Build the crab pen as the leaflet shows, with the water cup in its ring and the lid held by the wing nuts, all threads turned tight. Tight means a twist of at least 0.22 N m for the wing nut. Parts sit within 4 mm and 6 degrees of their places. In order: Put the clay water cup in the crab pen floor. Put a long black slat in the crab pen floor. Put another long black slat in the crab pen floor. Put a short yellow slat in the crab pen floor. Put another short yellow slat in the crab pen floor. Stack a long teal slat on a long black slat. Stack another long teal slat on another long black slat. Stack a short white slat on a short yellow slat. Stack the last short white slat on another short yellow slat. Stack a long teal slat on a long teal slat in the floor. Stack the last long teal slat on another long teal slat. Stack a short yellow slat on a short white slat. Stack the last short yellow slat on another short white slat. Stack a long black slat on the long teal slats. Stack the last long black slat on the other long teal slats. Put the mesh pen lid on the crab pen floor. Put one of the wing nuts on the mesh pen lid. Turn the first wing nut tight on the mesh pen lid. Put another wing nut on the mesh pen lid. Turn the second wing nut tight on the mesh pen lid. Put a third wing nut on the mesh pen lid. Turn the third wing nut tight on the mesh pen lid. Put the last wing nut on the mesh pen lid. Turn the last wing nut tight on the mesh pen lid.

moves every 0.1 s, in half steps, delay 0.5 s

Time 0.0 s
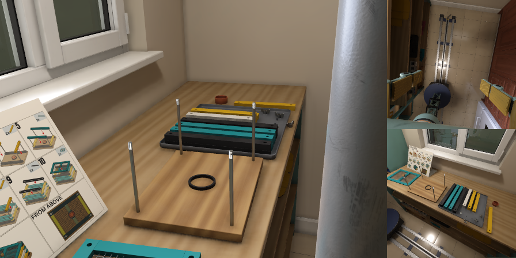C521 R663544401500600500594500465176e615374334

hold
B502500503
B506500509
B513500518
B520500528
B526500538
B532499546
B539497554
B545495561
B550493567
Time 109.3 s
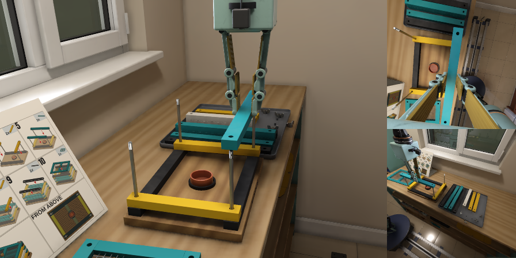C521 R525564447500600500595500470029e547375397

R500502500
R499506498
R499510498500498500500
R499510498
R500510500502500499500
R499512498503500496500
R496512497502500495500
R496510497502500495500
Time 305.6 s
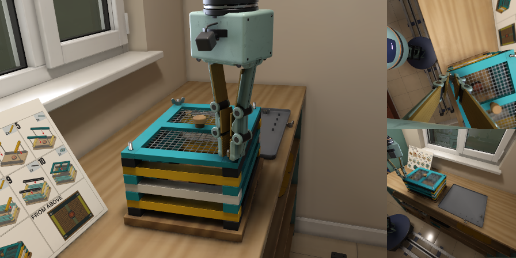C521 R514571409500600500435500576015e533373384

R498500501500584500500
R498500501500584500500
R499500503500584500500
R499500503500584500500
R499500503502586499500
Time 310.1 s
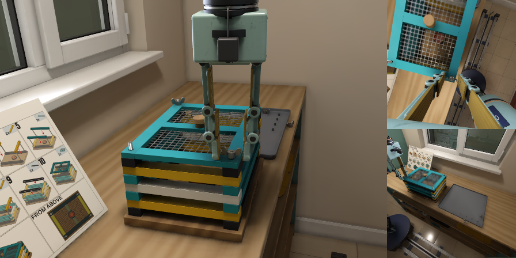C521 R514572409500600500600500490044e532373385

R500500500500418500500
R500500500500416500500
R500500500500416500500
R500500500502416499500
R500500500502416499500
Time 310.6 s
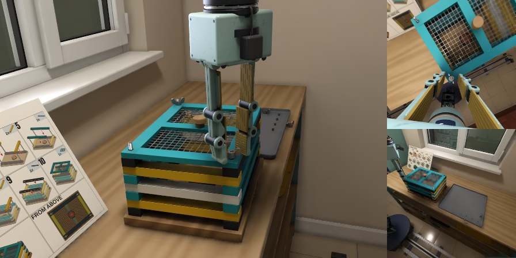C521 R514572409500600500578501563044e532373385

R500500500500416500500
R501500502500416500500
R501500502500416500500
R500500500500416500500
R500500500500416500500
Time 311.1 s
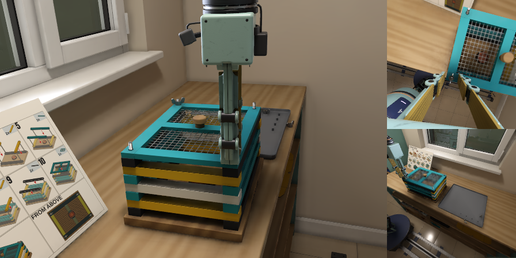C521 R514572409500600500504500600044e532373384

R500500500500416500500
R500498500500418500500
R500498500500418500500
R500500500500416500500
R500502500500416500500
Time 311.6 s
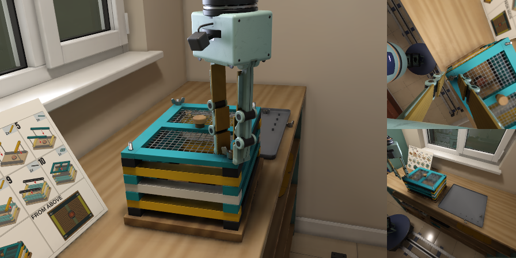C521 R514572409500600500438500579044e532373385

R500500500500416500500
R500500500500418500460
R500500500500432500460
R500500500500452500460
R500500500500474500460
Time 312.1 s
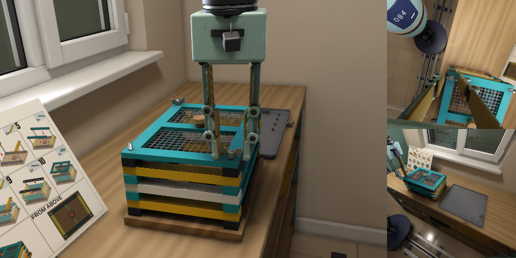C521 R514572409500600500401500513044e532373384

hold
hold
hold
hold
R500500500500534500500
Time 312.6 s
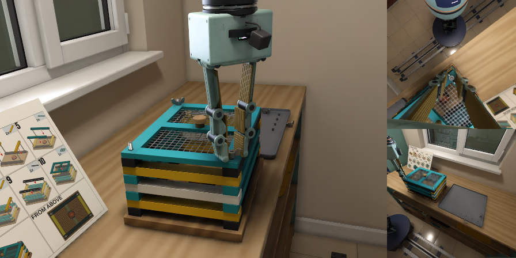C521 R513572409500600500411500455023e532373384

R500500500500568500500
R500500500500584500500
R500500500500584500500
R500500500500582500500
R500500500500582500500
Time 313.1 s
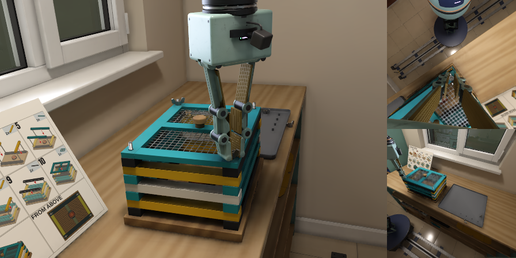C521 R514572409500600500408500461015e532373384

R500500500500584500500
R500500500500584500500
R500500500500582500500
R500500500500582500500
R498500501500582500500
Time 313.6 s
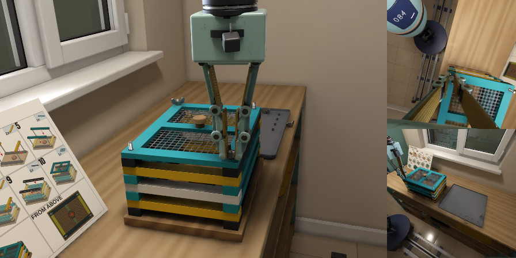C521 R514572409500600500407500536015e532373385

R498500501500582500500
R498500501500582500500
R498500501501584502500
R498500501500584500500
R498500501500582500500
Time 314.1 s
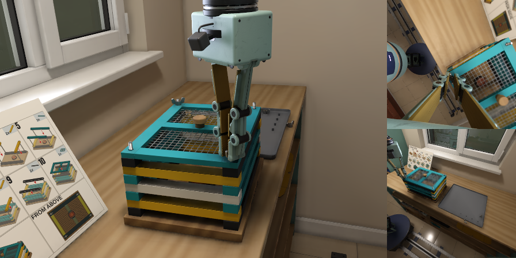C521 R514572409500600500457500590015e532373385

R498500501500582500500
R498500501502582499500
R499500503501584502500
R499500503501584502500
R499500503500582500500
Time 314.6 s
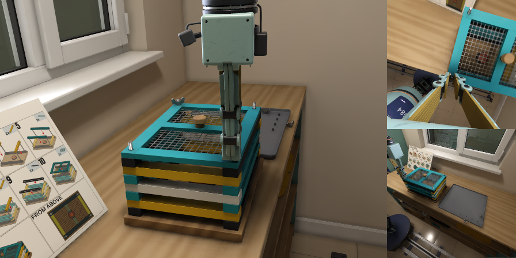C521 R514572409500600499525501597015e532373385

R499500503502582499500
R499500503500582500500
R499500503500582500500
R499500503502582499500
R499500503502584499500
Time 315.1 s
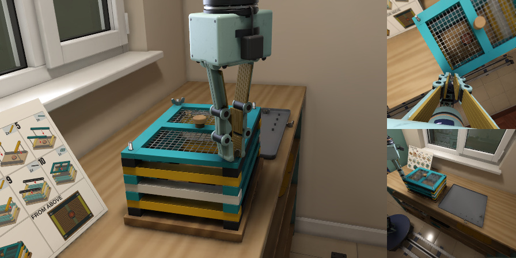C521 R514572409500600499589500546015e532373385

R499500503500584500500
R501500502500582500500
R501500502502582499500
R501500502502582499500
R501500502500582500500
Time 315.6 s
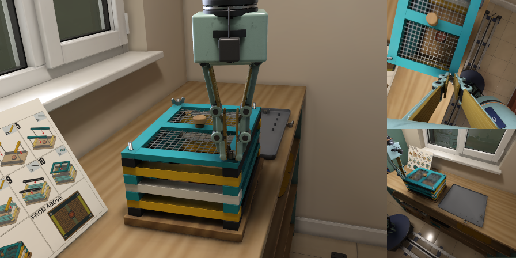C521 R514572409500600500598500479015e532373385

R501500502500582500500
R501500502500584500500
R501500502501584497500
R501500502500582500500
R501500502500582500500
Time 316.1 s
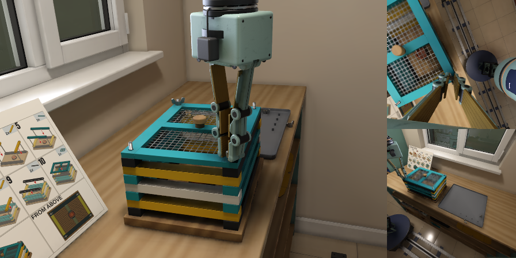C521 R513572409500600500556500417015e532373385

R501500502500584500500
R501500502499584498500
R501500502499572498529
R501500502500516500500
R500500500500454500500
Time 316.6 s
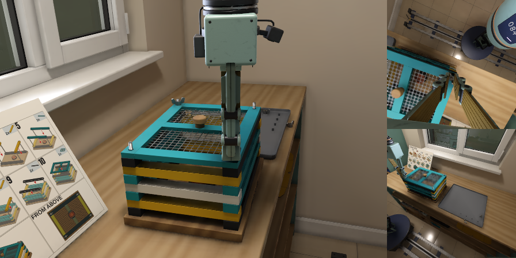C521 R513572409499600500484500401015e532373385

R502500499500424500500
R499500498500418500500
R500498500500418500500
R500498500500418500500
R500500500500418500500
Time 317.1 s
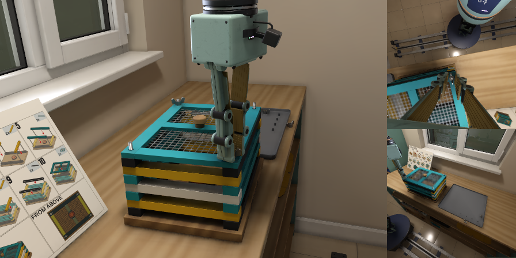C521 R514572409500600500443500418029e532373385

R500500500500420500500
R500500500500420500500
R500500500500420500500
R501500502500420500500
R500500500500420500500
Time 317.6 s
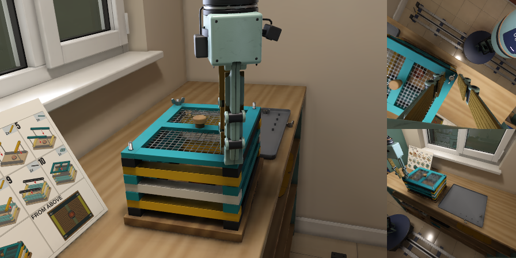C521 R514572409500600500522500402044e532373385

R500500500500420500500
R500500500500418500500
R500500500500416500500
R500500500500416500500
R500500500500416500500
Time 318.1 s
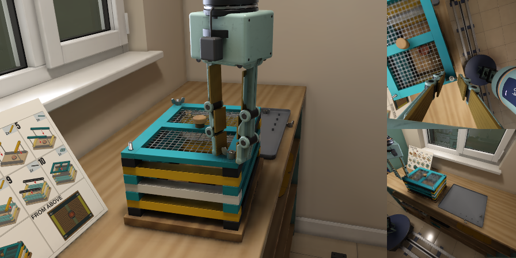C521 R514572409500600500578500437044e532373385

R500500500500416500500
R500500500500416500500
R500500500500416500500
R500500500500416500500
R500500500500418500500
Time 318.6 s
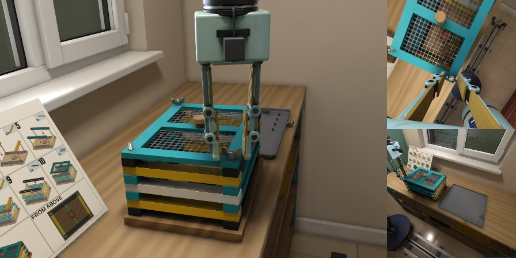C521 R514572409500600500600500509044e532373385

R500500500500416500500
R500500500500416500500
R500500500500416500500
R500500500500416500500
R500500500500416500500
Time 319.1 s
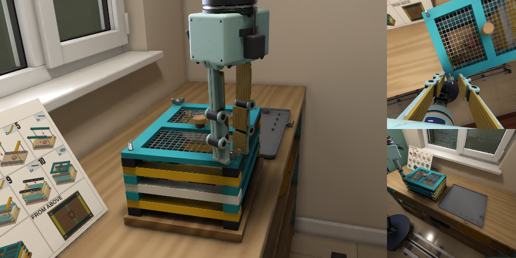C521 R514572409500600499559500581044e532373385

R500500500500418500500
R502500499500418500500
R500500500500416500500
R500500500501416502500
R500498500501416502500
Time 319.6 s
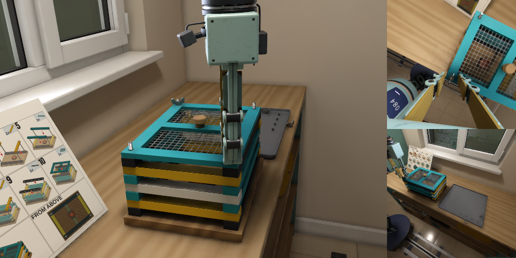C521 R513572409500600499492501600044e532373385

R500500500500416500500
R500500500500416500500
R498500501500416500500
R500498500500416500500
R500500500500418500500
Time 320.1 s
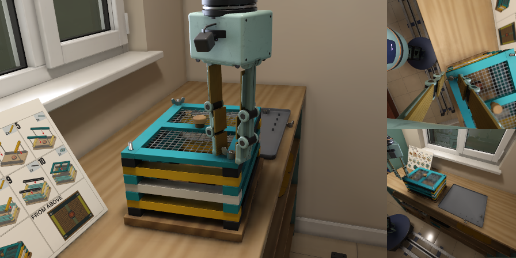C521 R514572409500600500420500560044e532373384

R500500500500420500460
R500500500500436500460
R500500500500456500460
R500500500500478500460
hold
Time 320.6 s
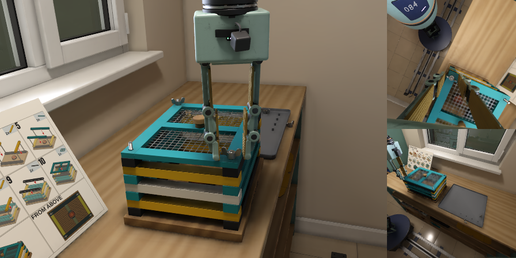C521 R513572409500600500401500487044e532373384

hold
hold
hold
R500500500500534500500
R500500500500568500500
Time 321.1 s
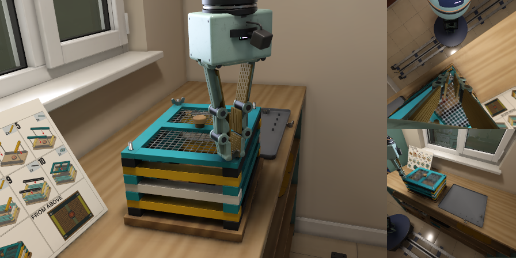C521 R513572409500600500412500453015e532373384

R500500500500582500500
R500500500500582500500
R500500500500584500500
R500500500500584500500
R500500500500582500500
R500500500500582500500
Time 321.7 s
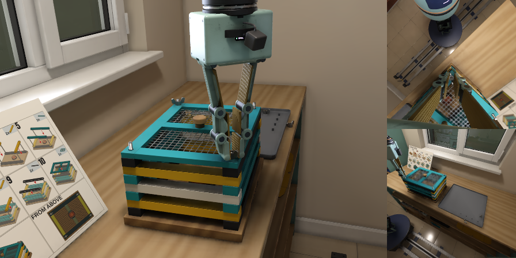C521 R514572409500600500403500476015e532373384

R500500500500582500500
R500500500500582500500
R498500501500582500500
R498500501500584500500
R498500501500584500500
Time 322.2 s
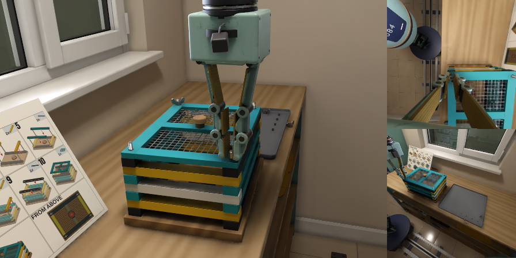C521 R514572409500600500417500556015e532373384

R498500501500582500500
R498500501500582500500
R498500501500582500500
R498500501500584500500
R498500501500584500500
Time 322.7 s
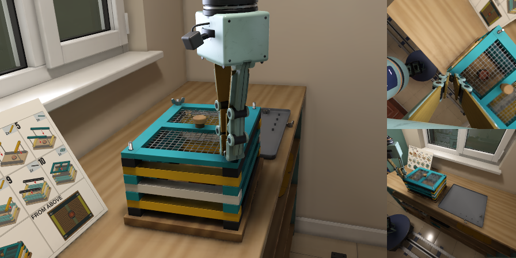C521 R514572409500600500479500598015e532373385

R499500503500582500500
R499500503500582500500
R499500503500582500500
R499500503500582500500
R499500503500584500500
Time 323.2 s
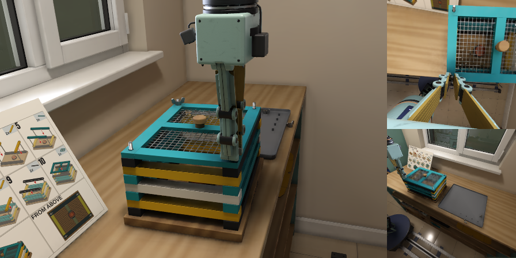C521 R514572409500600500546500589015e532373385

R499500503500584500500
R499500503500582500500
R499500503500582500500
R499500503500582500500
R499500503500584500500
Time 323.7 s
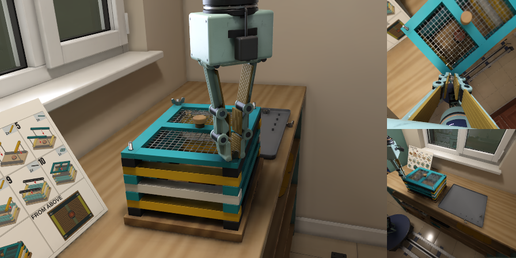C521 R514572409500600500597500525015e532373385

R501500502500584500500
R501500502500582500500
R501500502500582500500
R501500502500582500500
R501500502500582500500
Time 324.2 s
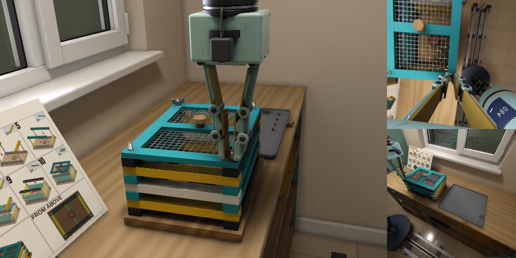C521 R514572409500600500591500458015e532373385

R501500502500584500500
R501500502500584500500
R501500502500582500500
R501500502500582500500
R501500502500582500500
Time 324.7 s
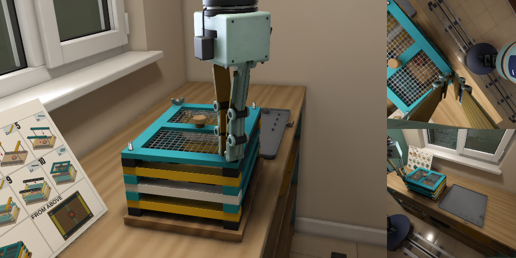C521 R513572409500600500536500407015e532373385

R501500502500572500529
R501500502500516500500
R500500500500456500500
R502500499500424500500
R502500499500418500500
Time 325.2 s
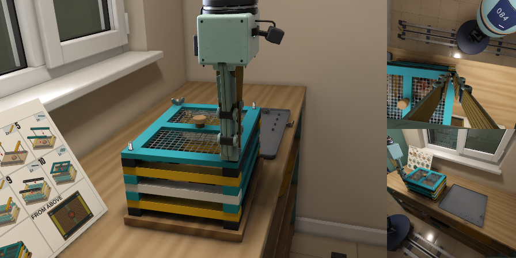C521 R513572409500600500461500408015e532373385

R500500500500418500500
R500500500500418500500
R500500500500418500500
R500500500500420500500
R500500500500420500500
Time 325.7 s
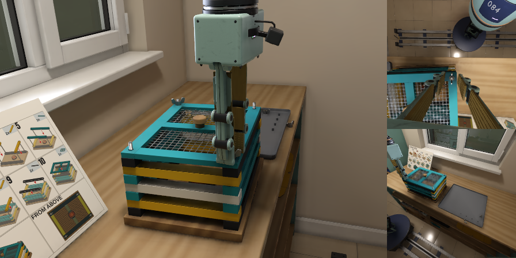C521 R514572409500600500462500408044e532373385

R500500500500420500500
R500500500500420500500
R498500501500420500500
R500500500500418500500
R500498500500418500500
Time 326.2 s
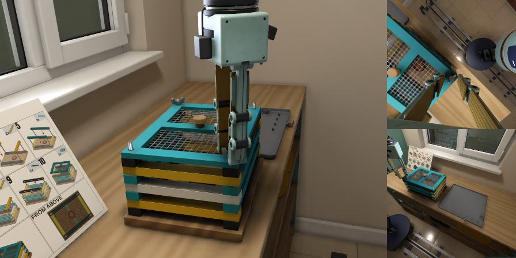C521 R514572409500600500542500409044e532373385

R500500500500418500500
R500500500500416500500
R500500500500416500500
R500500500500416500500
R500500500500416500500
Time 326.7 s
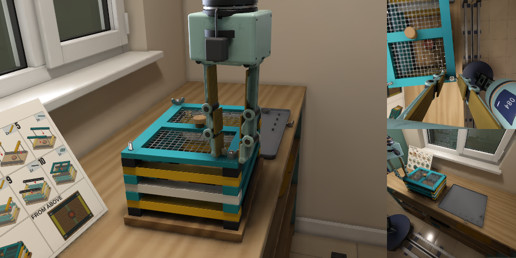C521 R514572409500600500590500456044e532373385

R500500500500416500500
R502500499500416500500
R500500500500416500500
R500500500500416500500
R500498500500416500500
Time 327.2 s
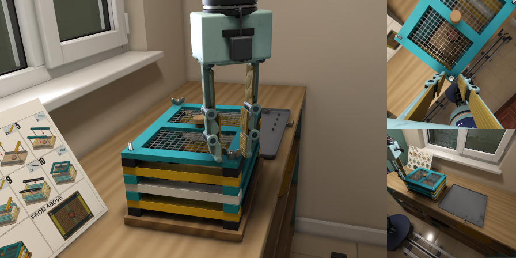C521 R514572409500600499595500531044e532373385

R500500500500416500500
R500500500500418500500
R500500500500418500500
R500500500500416500500
R500500500500416500500
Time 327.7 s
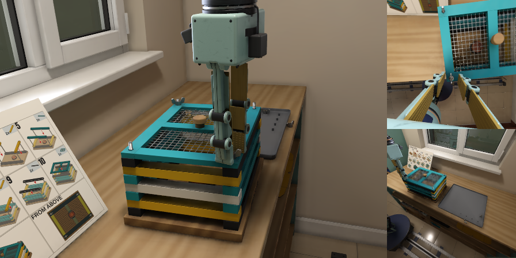C521 R514572409500600499545500589044e532373385

R500500500500416500500
R500500500500416500500
R500500500500416500500
R500500500500416500500
R500498500500416500500
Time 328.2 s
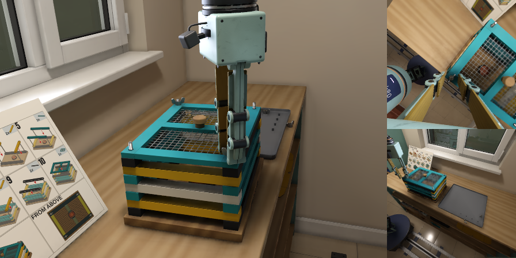C521 R514572409500600500463500593044e532373385

R500500500500416500500
R500500500500418500500
R500500500500418500500
R500500500500420500460
R500500500500436500460
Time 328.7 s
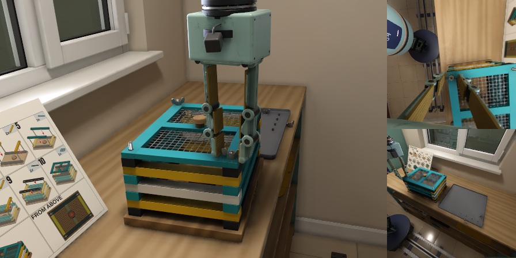C521 R514572409501600500412501547044e532373384

R500500500500456500460
R500500500500478500500
R500500500500492500468
hold
hold
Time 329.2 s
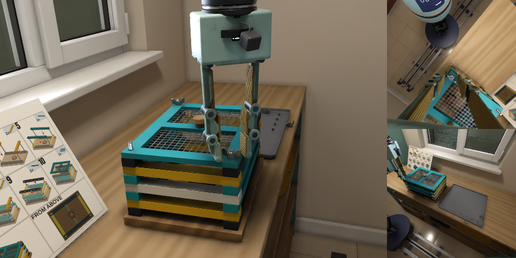C521 R514572409501600500404501472044e532373384

hold
hold
R502500499498536501500
R502500499498570501500
R500500500500584500500
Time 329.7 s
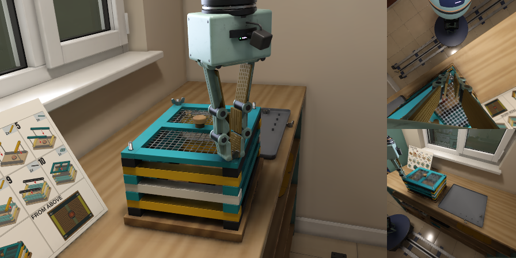C521 R513572409500600501412501452015e532373384

R500500500500584500500
R500500500500584500500
R500500500500584500500
R500500500500584500500
R500500500500584500500
R500500500500584500500
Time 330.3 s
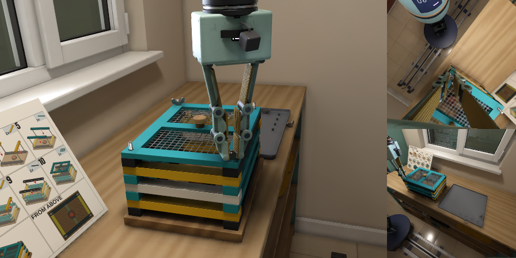C521 R514572409500600500400500490015e532373384

R500500500500584500500
R500500500501584502500
R498500501500584500500
R498500501500582500500
R498500501501582502500
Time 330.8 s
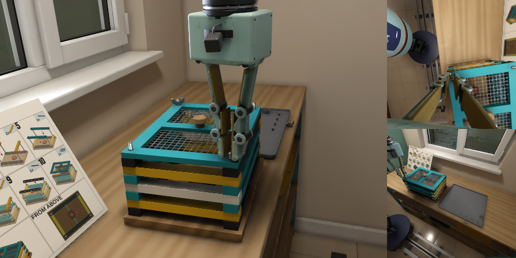C521 R514572409500600500421500562015e532373385

R498500501500584500500
R498500501500584500500
R498500501500582500500
R498500501502582499500
R499500503502582499500
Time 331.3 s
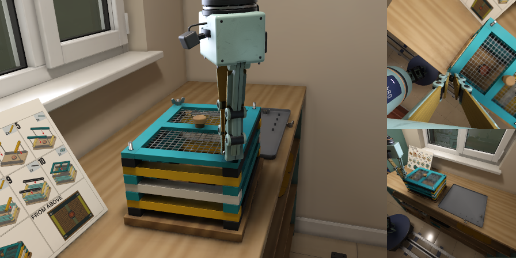C521 R514572409500600499487501599015e532373385

R499500503500584500500
R499500503501584502500
R499500503502582499500
R499500503502582499500
R499500503500582500500
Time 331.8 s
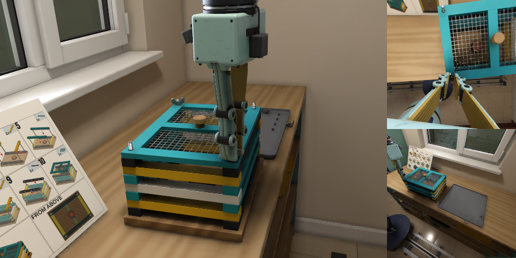C521 R514572409500600499559500581015e532373385

R499500503500584500500
R499500503502584499500
R499500503502582499500
R499500503500582500500
R501500502500582500500
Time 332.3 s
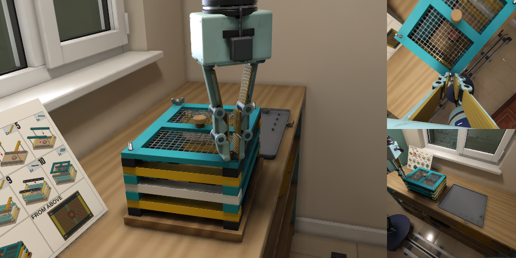C521 R514572409500600500598500518015e532373385

R501500502502584499500
R501500502502584499500
R501500502500582500500
R501500502498584501500
R501500502502586499500
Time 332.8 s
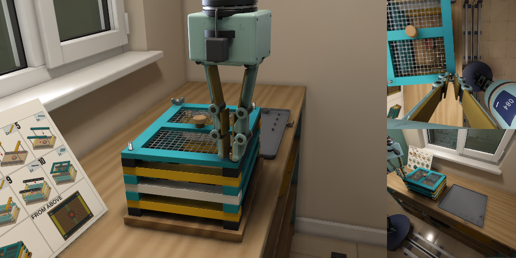C521 R513572409500600499583500444015e532373385

R501500502502584499500
R501500502498582501500
R501500502498584501500
R501500502500584500500
R501500502502574499529
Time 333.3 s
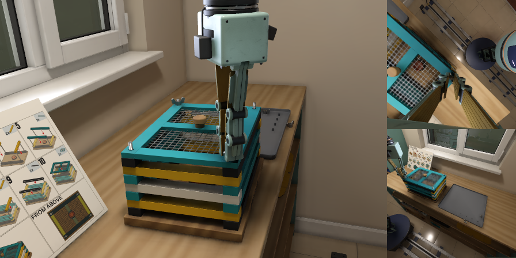C521 R513572409500600500514500401015e532373384

R501500502500518500500
R500500500500454500500
R500500500500422500500
R500498500500416500500
R500498500500418500500
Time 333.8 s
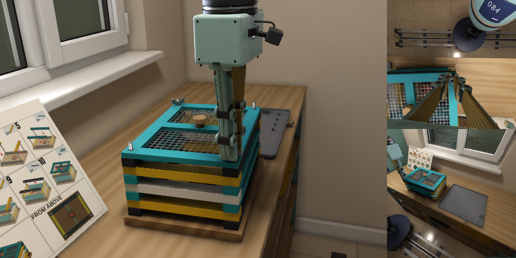C521 R513572409500600500443500418015e532373385

R500500500500418500500
R500502500500418500500
R500500500500416500500
R500500500500418500500
R500500500500418500500
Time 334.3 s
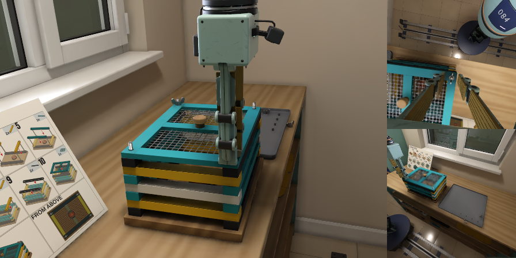C521 R513572409500600500478500402044e532373385

R500500500500418500500
R502498499500418500500
R500500500500418500500
R500500500500418500500
R500500500500418500500
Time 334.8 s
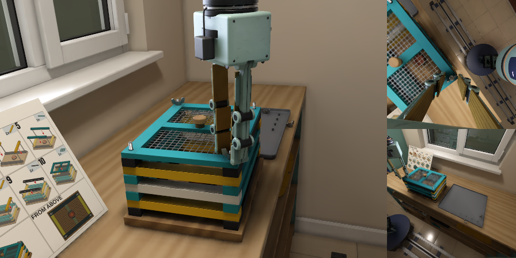C521 R513572409500600500558500419044e532373385

R500500500500418500500
R500500500500416500500
R500500500500416500500
R500500500500418500460
R500500500500434500460
